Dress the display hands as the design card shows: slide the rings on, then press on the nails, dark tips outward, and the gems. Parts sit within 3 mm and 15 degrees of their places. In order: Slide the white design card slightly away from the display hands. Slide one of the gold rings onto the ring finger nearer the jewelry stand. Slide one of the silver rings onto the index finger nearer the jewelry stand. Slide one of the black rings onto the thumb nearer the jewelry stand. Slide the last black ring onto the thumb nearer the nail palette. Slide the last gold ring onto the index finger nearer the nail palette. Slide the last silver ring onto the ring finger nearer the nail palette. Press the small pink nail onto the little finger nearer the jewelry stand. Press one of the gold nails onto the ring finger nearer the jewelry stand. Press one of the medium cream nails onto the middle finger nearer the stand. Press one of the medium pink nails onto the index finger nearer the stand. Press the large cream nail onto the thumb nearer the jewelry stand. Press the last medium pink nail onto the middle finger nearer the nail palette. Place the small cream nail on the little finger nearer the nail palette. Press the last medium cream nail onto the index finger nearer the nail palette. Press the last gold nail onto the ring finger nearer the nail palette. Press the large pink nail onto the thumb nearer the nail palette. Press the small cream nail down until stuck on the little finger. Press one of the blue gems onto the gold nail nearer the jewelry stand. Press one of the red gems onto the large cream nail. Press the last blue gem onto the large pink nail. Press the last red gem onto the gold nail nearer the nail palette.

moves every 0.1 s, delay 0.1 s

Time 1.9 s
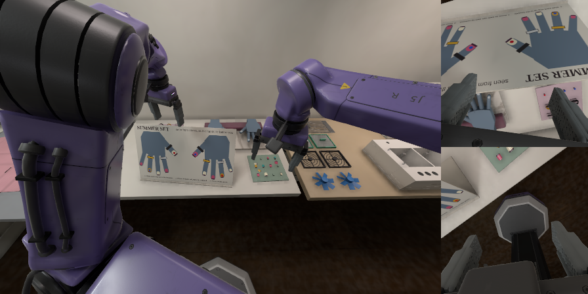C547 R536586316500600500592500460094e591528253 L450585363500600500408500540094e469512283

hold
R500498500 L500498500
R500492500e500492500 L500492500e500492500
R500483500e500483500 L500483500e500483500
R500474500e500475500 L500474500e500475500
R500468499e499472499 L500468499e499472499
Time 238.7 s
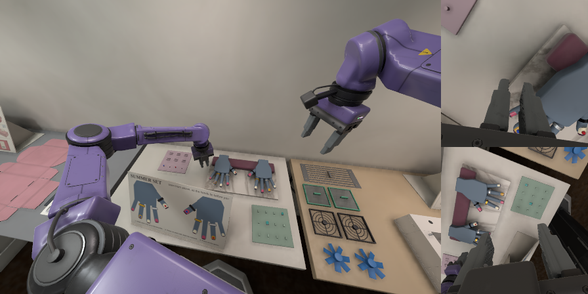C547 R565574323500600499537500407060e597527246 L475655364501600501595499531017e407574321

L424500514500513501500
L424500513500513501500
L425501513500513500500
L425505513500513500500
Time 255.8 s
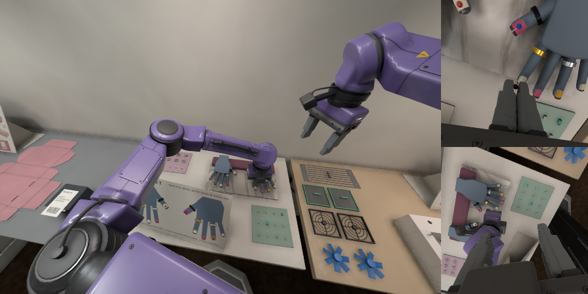C547 R565575323500600499537499407060e597527246 L541656334499600500600501500006e459575330

L544507485
L528508491
L512507497
hold
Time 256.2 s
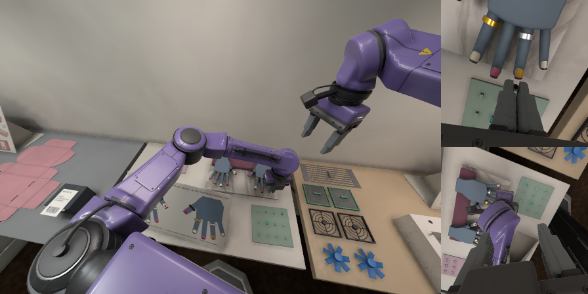C547 R565574323500600499537500407060e596527246 L556657329499600500600501500006e475578324

hold
hold
hold
L500502502500499500500
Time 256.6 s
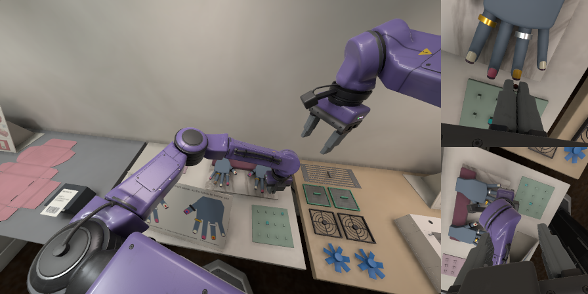C547 R565574323500600499537499407060e597527246 L557658329500600500600500500006e477579324

L500504504
L500507506
L501508505
L501508504
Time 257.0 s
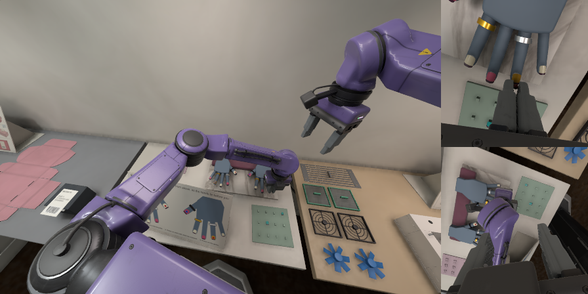C547 R565574323500600499537500407060e597527246 L557659330500600500600500501006e477579324

L500507502
L500505500
L500504500
L500502500
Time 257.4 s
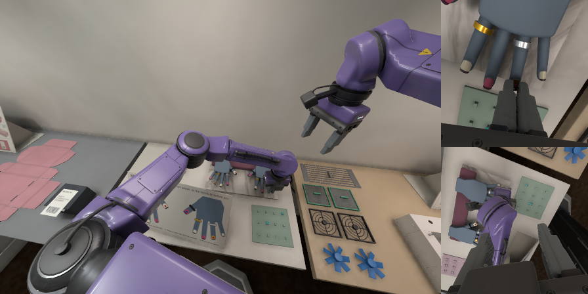C547 R565574323500600499537500407060e597527246 L557662331500600500600500501006e477581323

hold
hold
hold
L500500500500500500510
L500500500500500500507
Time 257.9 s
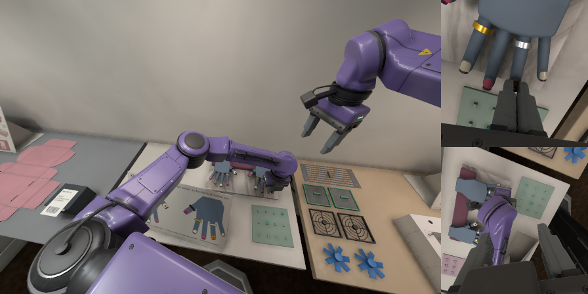C547 R565574323500600499537500407060e597527246 L557662331500600500600500501006e477581323

hold
hold
L500498500
L500494500
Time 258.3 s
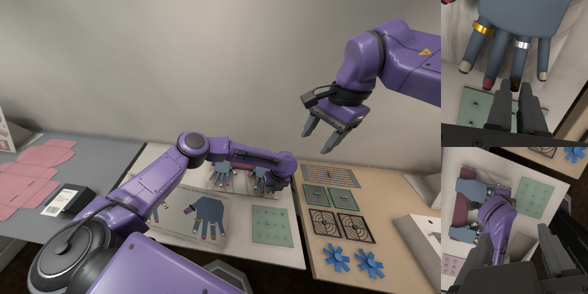C547 R565574323500600499537500407060e597527246 L557662331500600500600500501013e477581323

L500492501
L500493502
L500496502
hold
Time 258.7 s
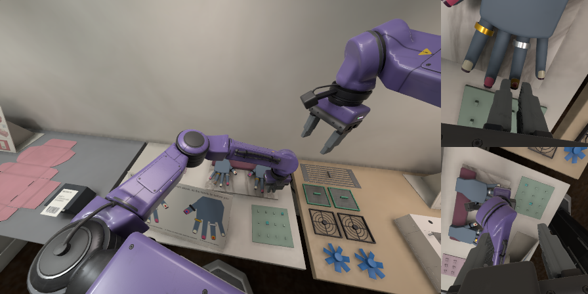C547 R565574323500600499537500407060e597527246 L557660332500600500600500501013e477580323

hold
hold
L499501500500500500487
L499502500
L499503500
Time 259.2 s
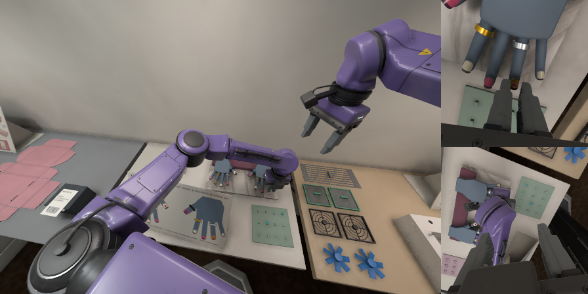C547 R565574323500600499537500407060e597527246 L557660332500600500600500501005e477580323

L500503500
L500503500
L500503500
L500504500
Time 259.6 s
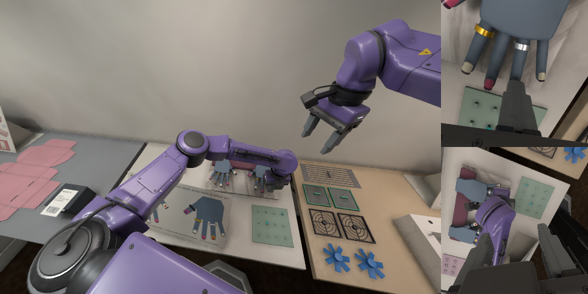C547 R565574323500600499537500407060e597527246 L557661332500600500600500501000e477580323

L500506500
hold
hold
hold
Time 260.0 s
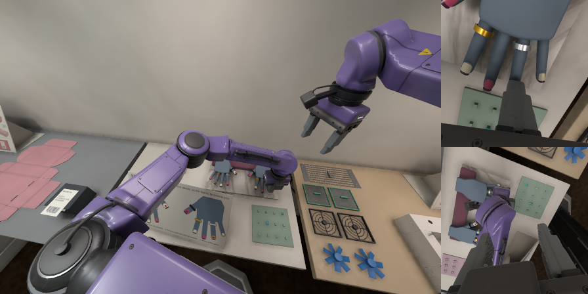C547 R565574323500600500537500407060e597527246 L557662332500600500600500501000e478581323

hold
hold
hold
L500499500
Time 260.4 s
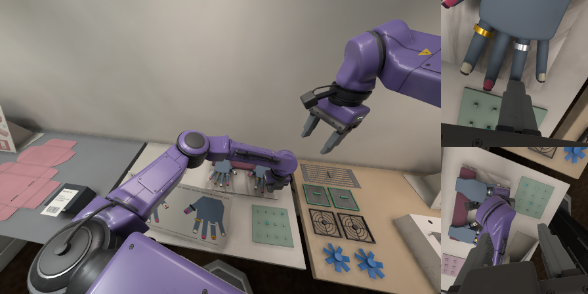C547 R565574323500600500537500407060e597527246 L557662332500600500600500501000e478581323

L499493501
L496485504500504500500e494494504
L492476509500508500500e487490507
Re500500500 L484463515500517500500e479486510
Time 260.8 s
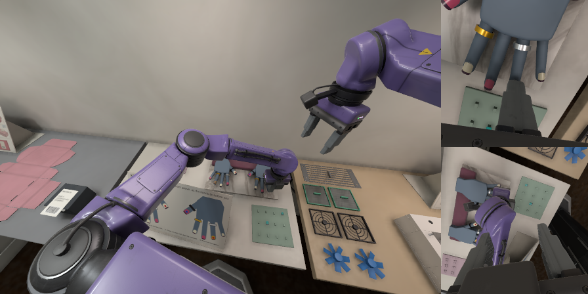C547 R565574323500600499537499407060e597527246 L556660332500600500600500500000e477579323

L478453522500525500540e474483512
L476447525500531500540
L477452524500532500540
L483463518500525501540
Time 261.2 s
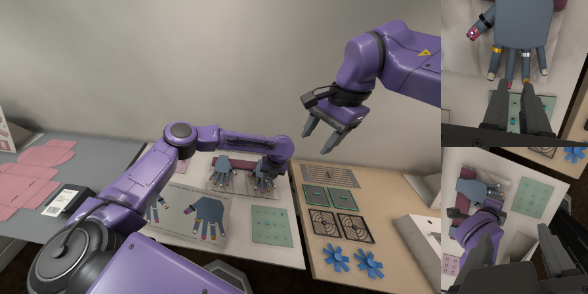C547 R565575323500600500537500407060e597527246 L550646339500600500597500475034e469575327

L489474512500518501540
L495487505500509501522
L498495502
hold
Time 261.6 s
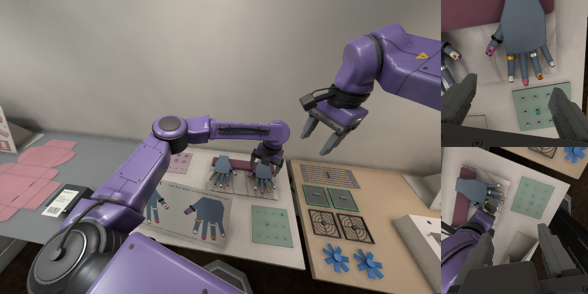C547 R565576323500600499537500407060e597527246 L545636344500600500587500451094e464571329

hold
hold
hold
hold
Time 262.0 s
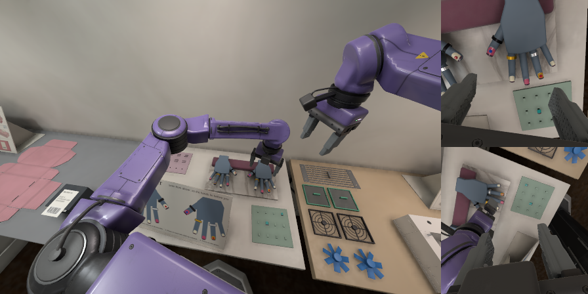C547 R565576323500600499537500407060e597527246 L545636344500600500587500451094e463571329

hold
hold
hold
hold
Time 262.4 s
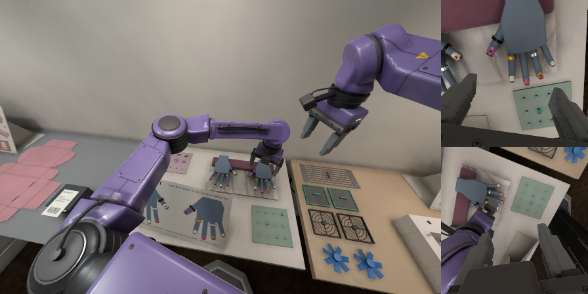C547 R565576323500600499537500407060e597527246 L545636344500600500587500451094e463571329

done
